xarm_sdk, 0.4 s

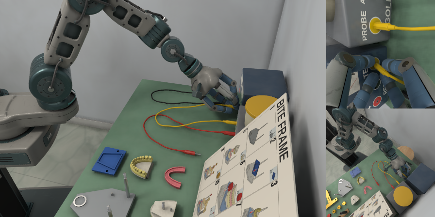R 764 29 51, 71 -21 -67, -25 81 -52, 19, tips 0 -27 159, 17 0 161, 0 11 158, -18 0 158. Base. Camera 533 -682 607, 1 78 -62, 100 -3 -2
arm.set_servo_cartesian([764.4, 28.5, 50.6, -142.0, 31.7, -140.4])
arm.set_gripper_position(101)
arm.move_thumb(0.0, -27.0, 159.4)
arm.move_index(16.7, 0.0, 160.6)
arm.move_middle(0.0, 11.0, 158.4)
arm.move_ring(-17.8, 0.0, 157.5)
base.move(0.0, 0.0, 0.0)

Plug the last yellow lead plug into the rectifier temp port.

arm.set_servo_cartesian([757.6, 30.4, 53.4, -142.0, 31.5, -140.4])
arm.set_gripper_position(20)
arm.move_thumb(0.0, -26.2, 157.8)
arm.move_index(1.6, 0.0, 153.3)
arm.move_middle(0.0, 3.8, 155.2)
arm.move_ring(-17.6, 0.0, 157.5)
